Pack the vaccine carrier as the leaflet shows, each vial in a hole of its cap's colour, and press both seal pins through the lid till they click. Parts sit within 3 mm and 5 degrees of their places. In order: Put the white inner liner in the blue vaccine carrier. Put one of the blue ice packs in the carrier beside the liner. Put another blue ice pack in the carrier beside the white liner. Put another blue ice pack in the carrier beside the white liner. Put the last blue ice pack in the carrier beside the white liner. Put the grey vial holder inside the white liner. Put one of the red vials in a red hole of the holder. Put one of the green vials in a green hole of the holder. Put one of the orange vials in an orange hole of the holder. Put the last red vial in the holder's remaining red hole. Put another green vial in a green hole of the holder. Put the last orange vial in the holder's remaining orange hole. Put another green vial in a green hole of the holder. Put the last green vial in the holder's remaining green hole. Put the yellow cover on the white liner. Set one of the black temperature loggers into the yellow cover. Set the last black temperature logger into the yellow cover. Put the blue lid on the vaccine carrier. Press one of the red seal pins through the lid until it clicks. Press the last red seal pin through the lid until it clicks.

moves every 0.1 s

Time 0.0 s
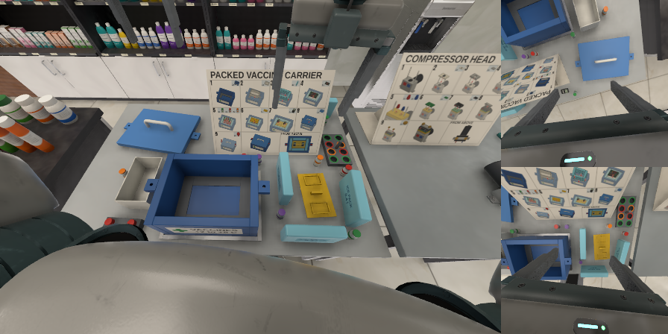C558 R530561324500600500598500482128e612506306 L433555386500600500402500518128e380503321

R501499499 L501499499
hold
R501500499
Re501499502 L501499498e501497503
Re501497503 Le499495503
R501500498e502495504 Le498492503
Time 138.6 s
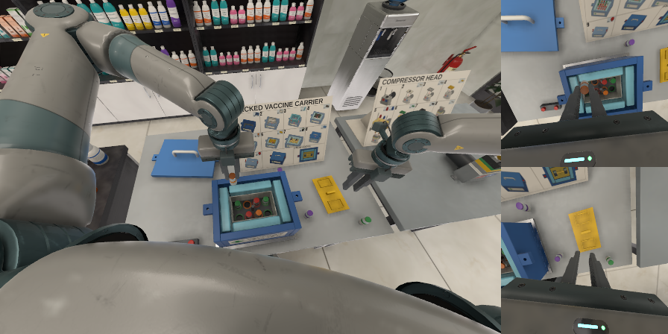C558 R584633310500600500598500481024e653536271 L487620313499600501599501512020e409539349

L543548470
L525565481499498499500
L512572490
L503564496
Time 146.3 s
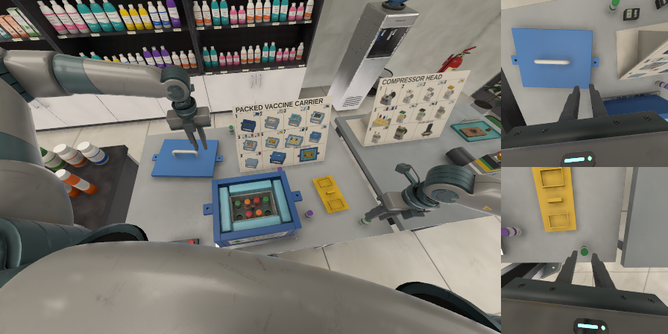C558 R611655291500600500600500499036e665553235 L450633355500600501599500515023e371546329

R499508500
R499515500
R499519500
R499520499
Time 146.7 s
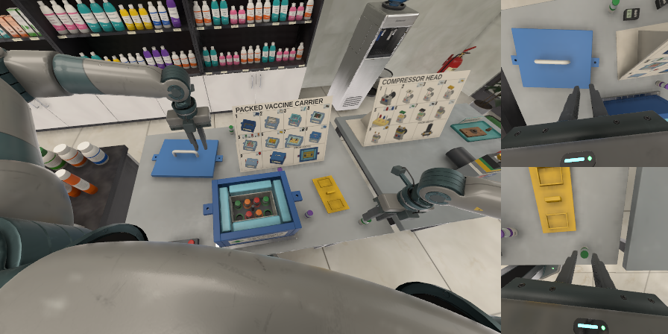C558 R611658291500600500600500499036e664554237 L450633355500600501599500515023e371546329

R499519498
R500513499
hold
hold
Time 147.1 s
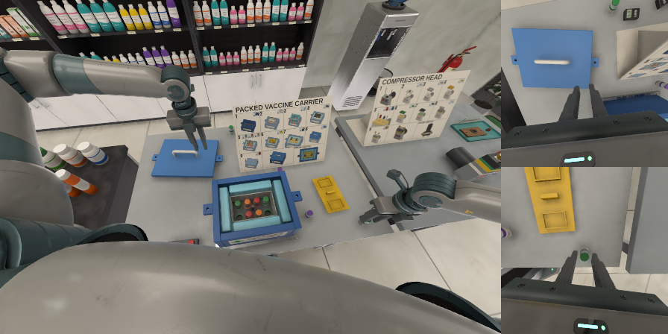C558 R611663291500600500600500499036e664555239 L450633355500600501599500515023e371546329

R499500499500500500478
hold
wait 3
R499500500500500500490
hold
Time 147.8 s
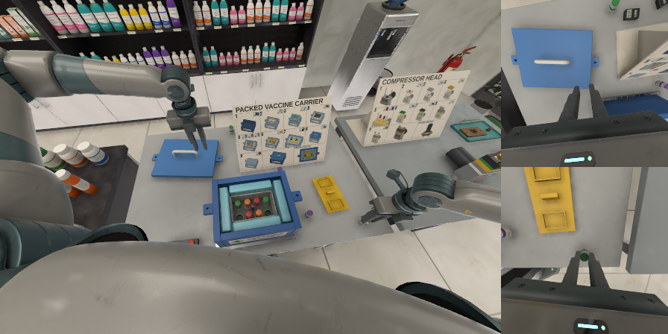C558 R611664291500600500600500499021e664556239 L450633355500600501599500515023e371546329

hold
R491494502
R480487506501499500500
R464476511
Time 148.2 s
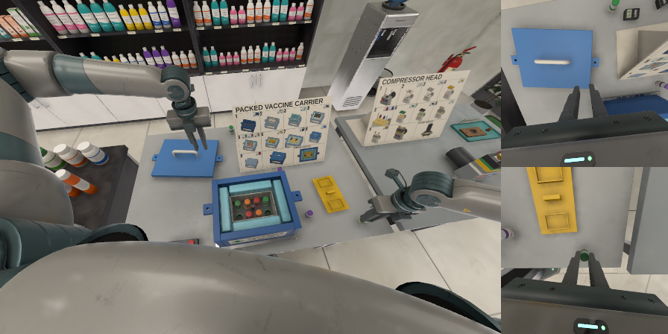C558 R608662292500600500600500499021e664555241 L450633355500600501599500515023e371546329

R451467516500498499500
R440460520500497499500
R434457521500496499500e477485576
R432455522
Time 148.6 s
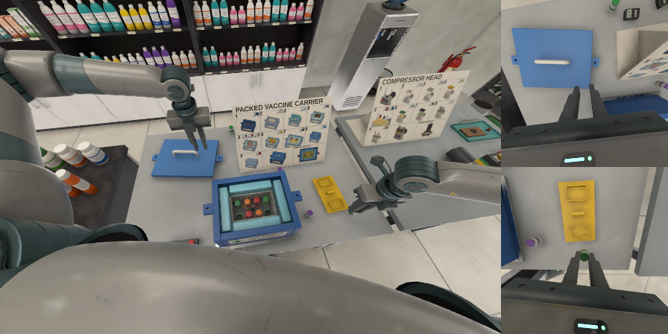C558 R592652298501600501600499502021e660553258 L450633355500600501599500515023e371546329

R431455522500497500500
R431454521499497500500
R431455521500496500500e450473577
R430455521500496500500e444469574
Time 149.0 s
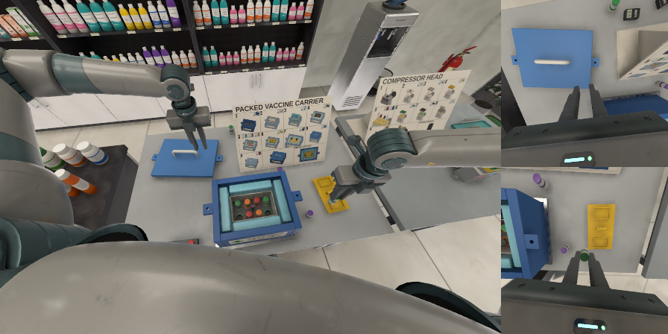C558 R574639304502600500600498505021e648546283 L450633354500600500599500515023e371545329

R429455520500496500500 L500499499
R427457515500497500500
R426461507500497500500
R424468494500496500500e426475555
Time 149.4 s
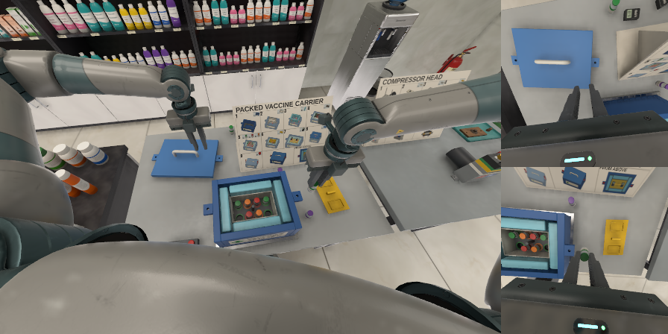C558 R552626310503600501600497508021e629536304 L450633354500600501599500515023e371546328

R423476482500496500500e419480552
R425488469500496500500e415487548
R431501461500496500500
R446525463
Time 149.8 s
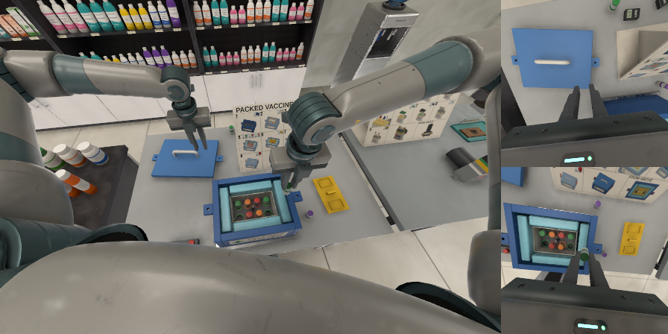C558 R528619305504600501599496512021e603531320 L450633354500600501599500515023e372546328

R462548471
R479566482e465558517
R491571491e481561510
R497563495
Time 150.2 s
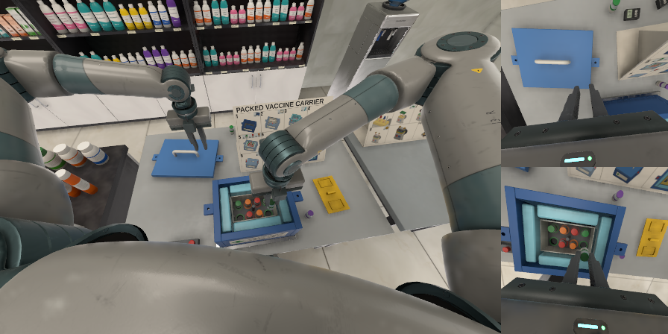C558 R516633297504600501599496514021e589546327 L450633354500600501599500515023e372546329

R500548497
R500529498
hold
hold
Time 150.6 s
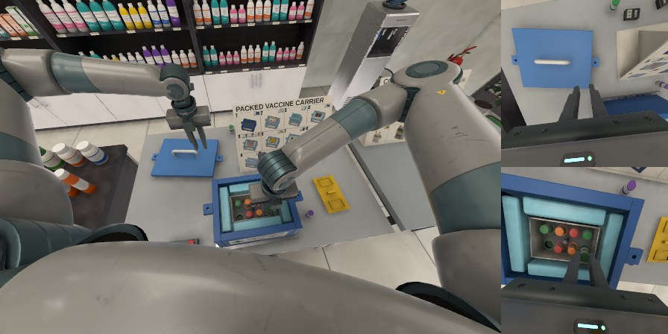C558 R515648297503600501599497514021e587555327 L450632354500600501599500515023e372545328

hold
hold
R501500499
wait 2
R501501499
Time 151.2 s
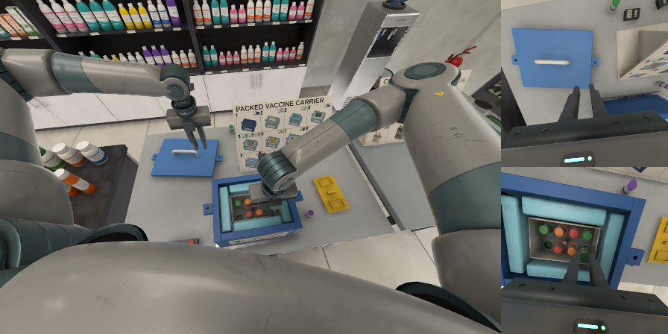C558 R515648297503600501599497514021e588556327 L450632354500600500599500515023e372545328

R502503498500500499500
R502505498
R502506498
R502507499500500499500
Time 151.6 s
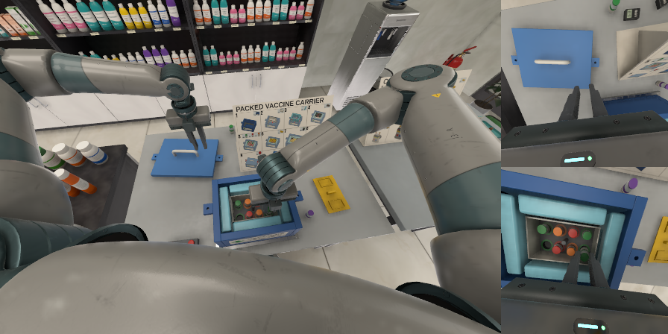C558 R516650297504600501599496514021e587557328 L450632354500600500599500515023e372545328

R501507499
R501507499
R501507499
R501507499
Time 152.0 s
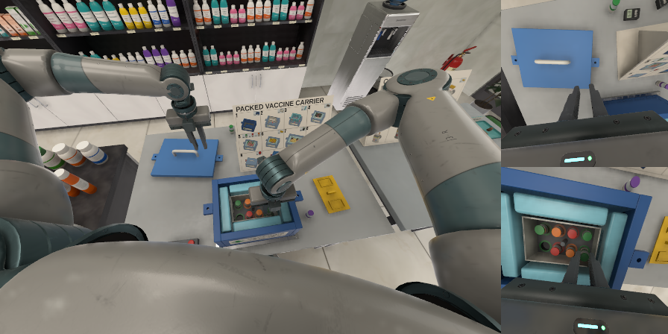C558 R516652297505600501599495514021e587559327 L450632354500600500599500515023e372545328

R501508498
R501508498
R501508499
R501506499
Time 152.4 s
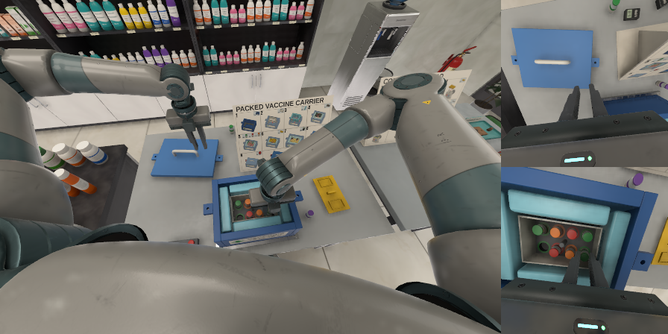C558 R516655297505600501599495514021e587561327 L450632354500600500599500515023e372545328

R501504499
hold
R501499499
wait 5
R500499499500500500510
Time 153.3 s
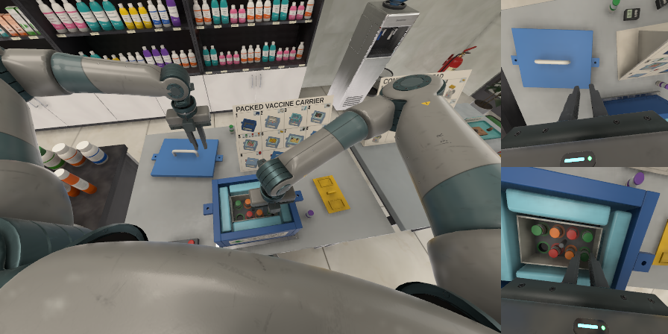C558 R516656297505600501599495514021e587561327 L450632354500600500599500515023e372545328

R500499499500500500503
hold
hold
hold
hold
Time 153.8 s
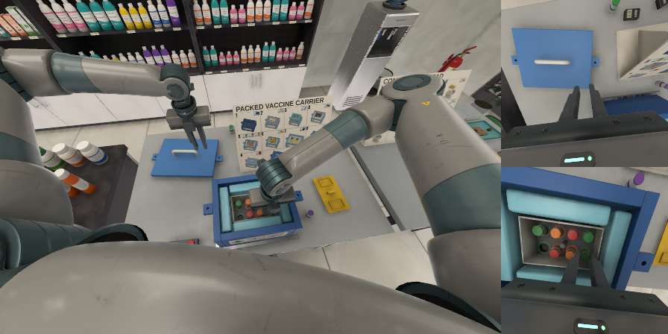C558 R516655297505600500599495514024e587561327 L450632354500600501599500515023e372545328

R501488499 L505499509500501500513
R502475499 L510499522500502500500
R506454500 L517499542500503500500
R513440501 L524499558500504500500
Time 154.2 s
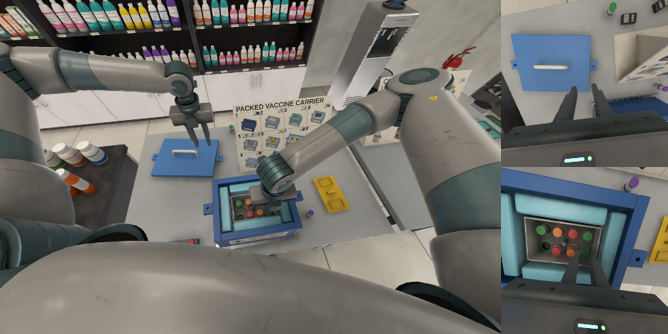C558 R516649297505600500599495514024e588557327 L452632360500600500599500513036e375545331

R531437505 L529498570500505500500e547500532
R550445509 L531498576501506500500e553500533
R567461513500500501500 L533499579501507500500
R578476515500500502500e597474445 L533501580501507500500
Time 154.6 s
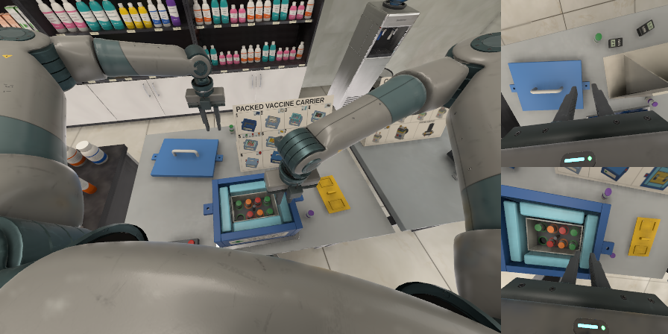C558 R526633299505600501599495514024e604541321 L460632379500600499600500508036e390545341

R583486516e598483435 L533507580501507500500
R585492516500500502500e595489425 L531516576502506500500
R586494516 L525534562502505500500
R586494517500500501500 L518549546
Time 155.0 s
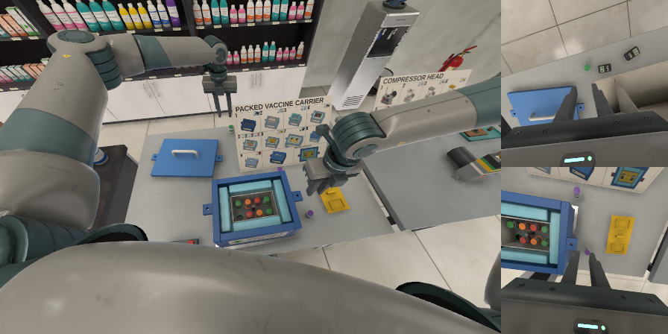C558 R554629305501600501599498515024e633536299 L470637406500600499600500500036e410550349

R584495516500500501500 L510552527502502500500
R578498515 L504545513
R561506511500500500500e533508445 L500529505
R541514507e518509468
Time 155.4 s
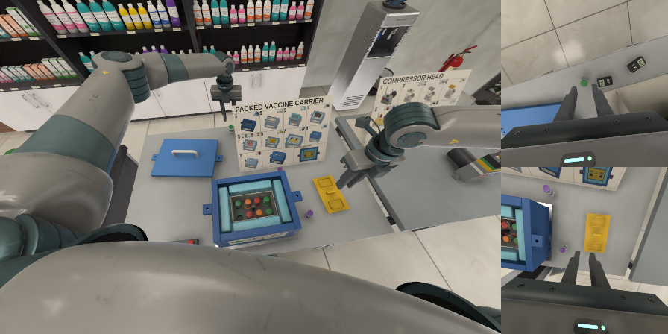C558 R576628310500600501599500515024e652538274 L473650413500600499600500499036e419561351

R521514503
R509509502
hold
hold
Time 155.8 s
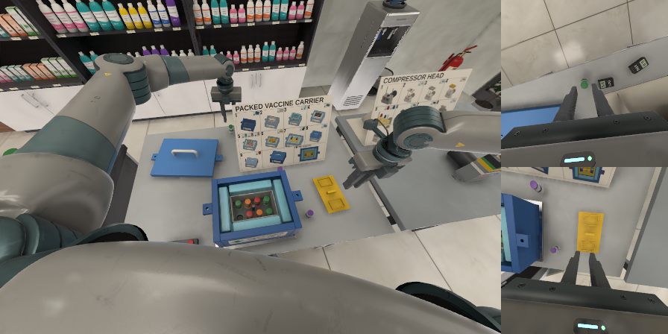C558 R584631311500600500599500515024e654539270 L473652414500600500600500499036e419561351

hold
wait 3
R498499499
L499499499
hold
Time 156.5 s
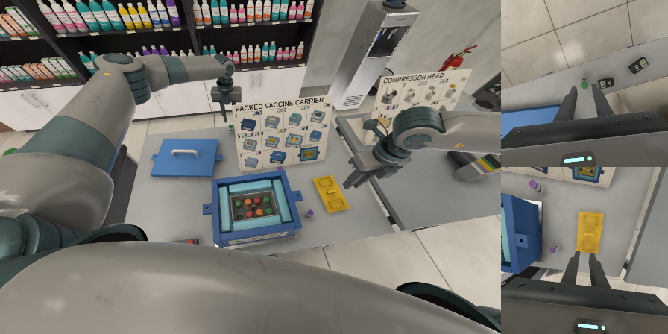C558 R584631311500600500599500515024e654539270 L473652414500600500600500499036e419561351

hold
Re499497503 L499503499e505502499
L499508498e507504500
L499515498
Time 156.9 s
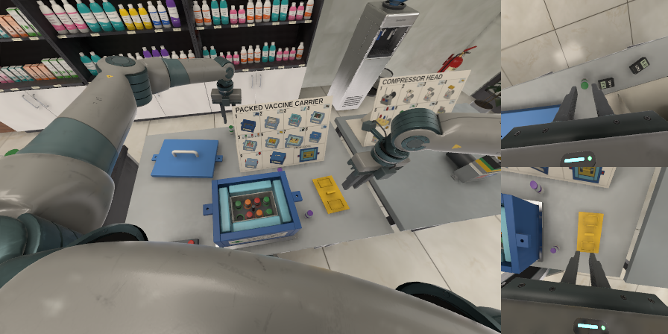C558 R584633311500600500599500515024e654540270 L473655414500600500600500499036e419563351

L499521498
L499523499
L499521499
L500514499
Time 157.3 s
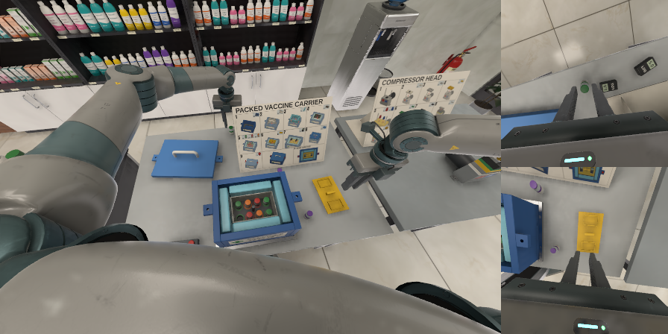C558 R584633311500600500599500515024e654540271 L473663414500600500600500499036e421567350

hold
L499502499
L499500499500500500478
R499499499 L499499499
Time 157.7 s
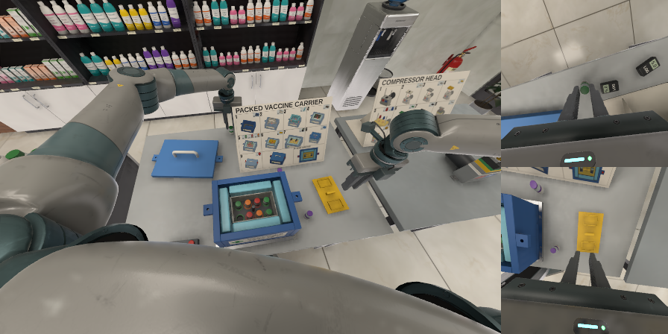C558 R584633311500600500599500515024e654540271 L473664414500600500600500499020e422569350

hold
hold
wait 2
L499491499500500499490
L499482499
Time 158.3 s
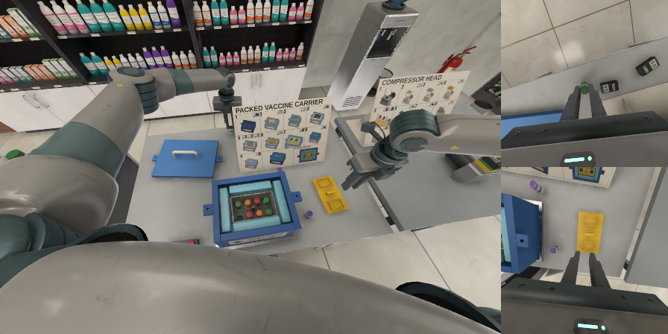C558 R584633311500600500599500515024e654540271 L473663414500600500600500499020e422568350

L499470499
L499462498500500500500e495480502
L499463498e498479503
L500468499
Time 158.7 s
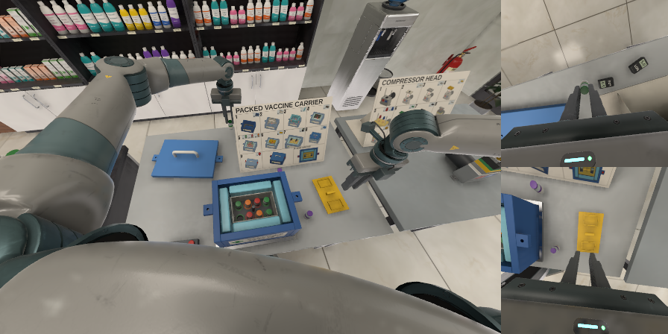C558 R584633311500600500599500515024e654540271 L473654414500600501600500499020e419563351

L499480498
L499488499
L499495499
hold
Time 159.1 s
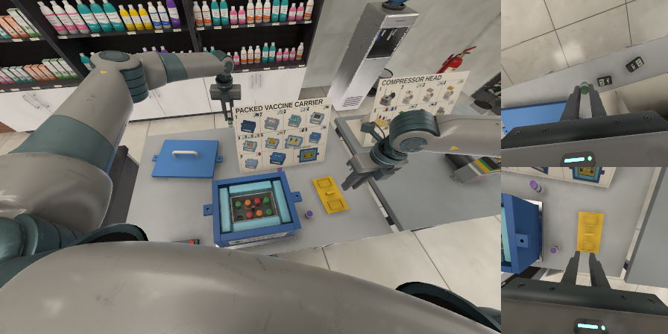C558 R584634311500600500599500515024e654541271 L473649413500600500600500499020e418560351

hold
B500500501
B499503511
B497507529
R497498499500500500500 B495510545
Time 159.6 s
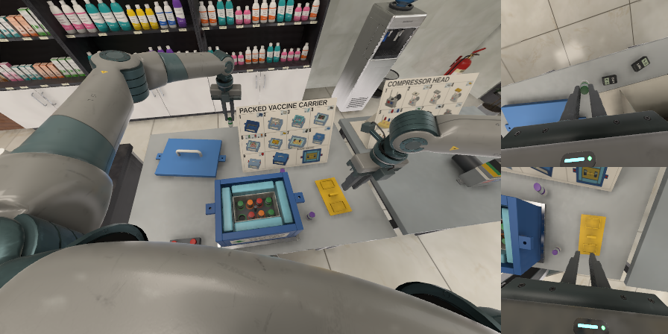C558 R583634311500600501599500515024e651541273 L472649414499600500600501499020e415560350

B494511551
B495511547
B497508534
hold
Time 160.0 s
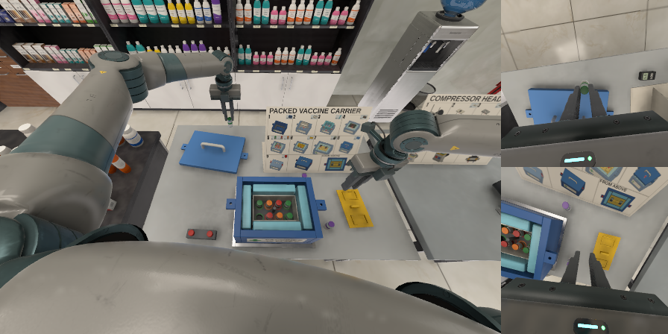C558 R584633311500600500599499515024e655540272 L473649413501600500600499499020e418560350

hold
L504497497 B500500500
L503494489
L503490477
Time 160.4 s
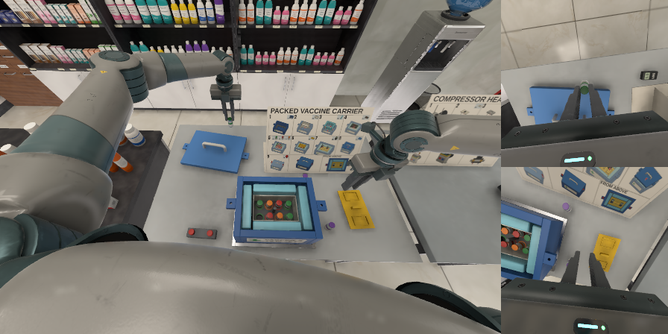C558 R583634311500600500599500515024e653541270 L473649413500600500600500499020e417559351

L509482458
L516475442
L521470430e477478495
L523469424e483477496
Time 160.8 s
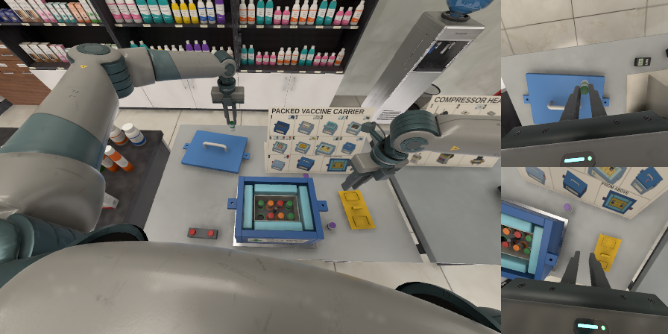C558 R584633311500600500599500515024e654541270 L478643398500600501600500499020e410554349

L524468420
L524469419499501501500
L524472417
L525474417e508484502
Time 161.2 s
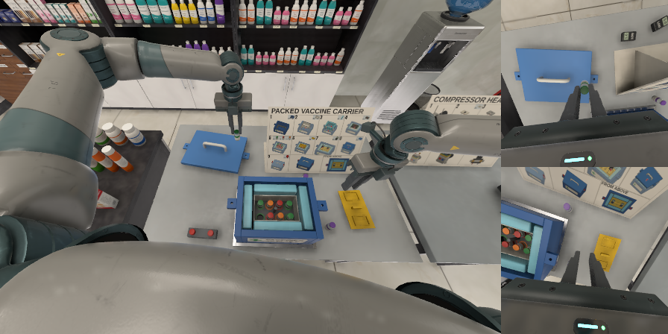C558 R584634311500600500599500515024e654541271 L485634374499600502600501498020e406548348

L525478416e512485503
L525480415e519486505
L525484414498500501500e528488507
L526486414
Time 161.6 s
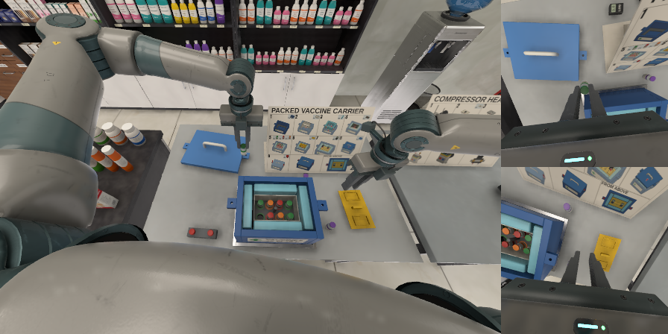C558 R584633311500600500599500515024e654540271 L493627348499600502600501498020e410542349

L526490414
L526493414499501501500
L526496414
L525500414
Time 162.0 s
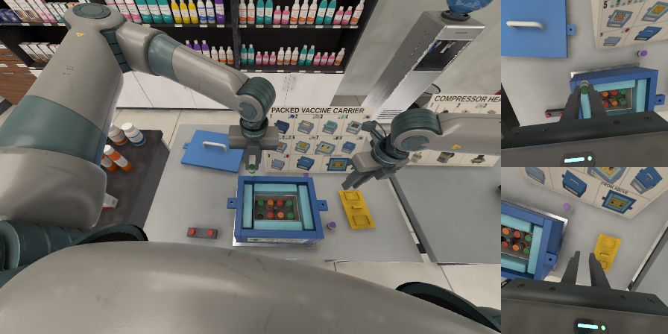C558 R584633311500600500599500515024e654540271 L501624322498600501600502497020e425540352

L524513418499500501500
L522528425
L516547443
L510560462
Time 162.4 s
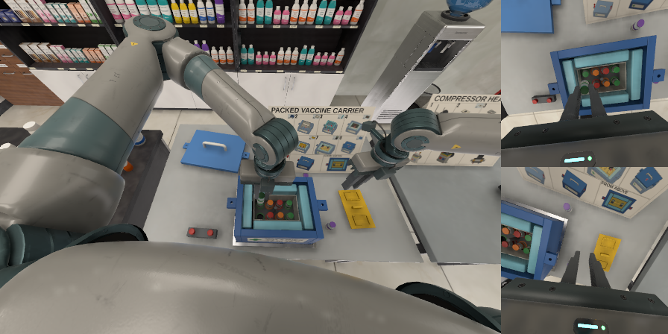C558 R584633311500600500599500515024e654540271 L508631299497600501600503497020e448547354

L504558479
L501548489
L500530495
hold
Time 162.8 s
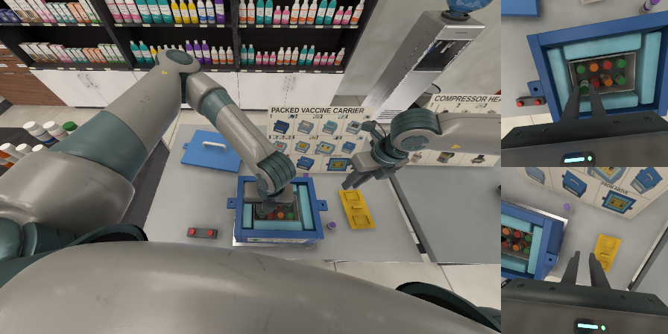C558 R584633311500600500599500515024e654540271 L509646294497600500600503498020e453561352

hold
L499502499
hold
hold
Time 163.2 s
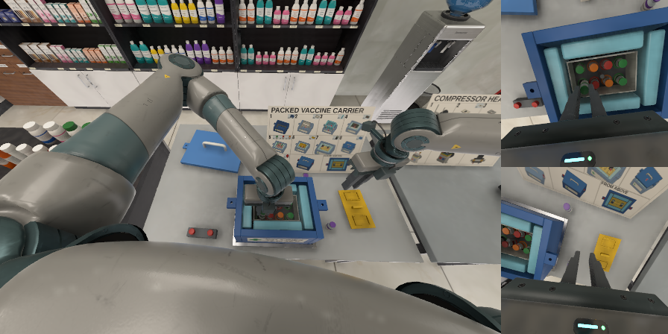C558 R584633311500600500599500515024e654540271 L509649294497600500600503497020e454562352

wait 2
L498500499
L496501499500501500500
L494503498500501501500
L494504498
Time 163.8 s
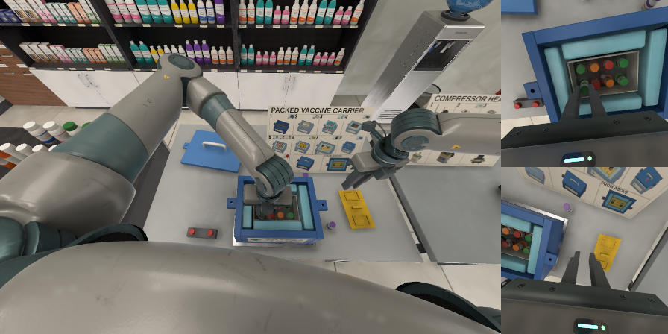C558 R584633311500600500599500515024e654540271 L509649294497600500600503497020e453563352

L495505498
L497506499
L498507499
L499507500
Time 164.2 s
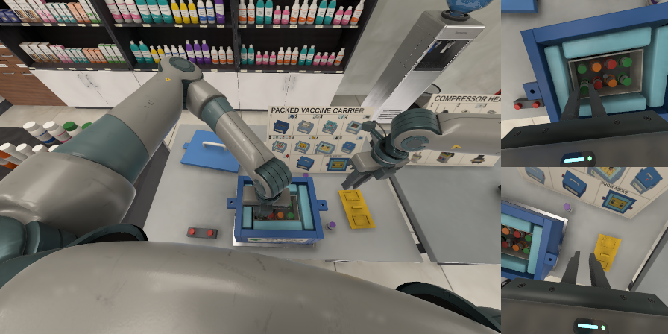C558 R584633311500600500599500515024e654540271 L508651294496600500600504497020e453564352

L499507500
L499507499
L499507499
L499508499
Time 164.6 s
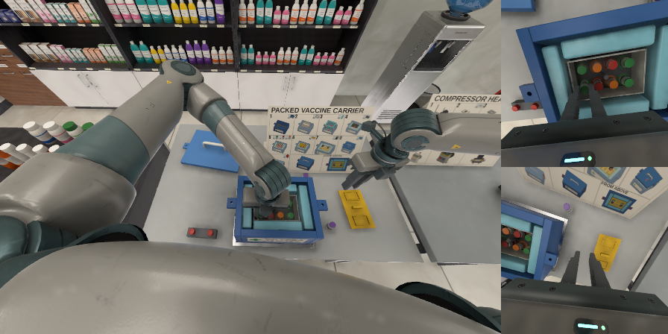C558 R584633311500600500599500515024e654540271 L508654294496600500600504497020e453566352

L499508499
L499507499
L499506499
hold
